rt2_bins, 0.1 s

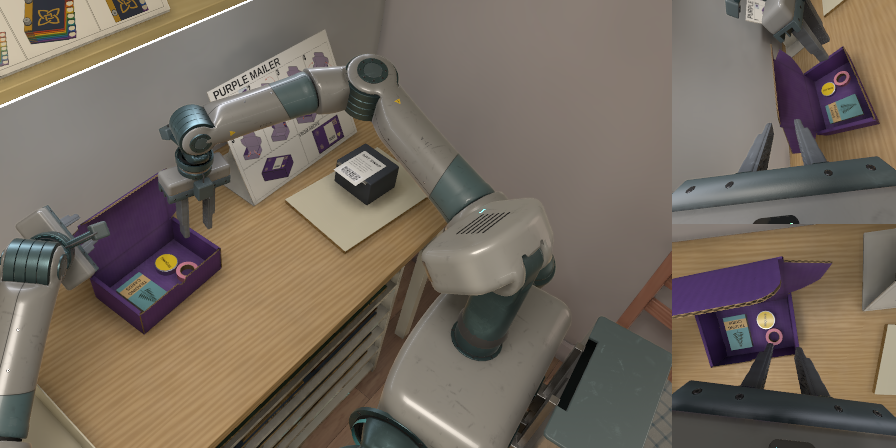R 667 -80 145, 6 1 -100, -32 -95 -3, 40. L 746 122 242, 53 -59 -61, -75 0 -66, 40. Base. Camera 10 509 1097, 33 -60 -73, -81 -57 10

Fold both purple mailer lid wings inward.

0 129 123 133 130 131 115 175 130 132 128 128 139 129 176 128 128 128
